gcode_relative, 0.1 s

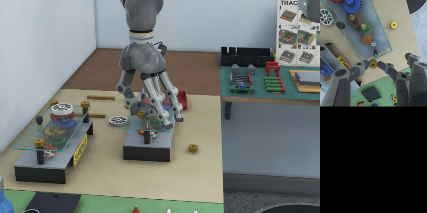R 583 349 145, 0 0 -100, -87 50 0, 20, tips 0 -23 175, 30 94 177, 0 20 178, -30 105 172. Base. Camera 400 1452 603, 11 -92 -37, -99 -13 1

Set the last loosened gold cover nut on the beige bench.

G91 G1 X15.8 Y10.7 Z-6.6 A0.0 B0.0 C-4.2 S5.6
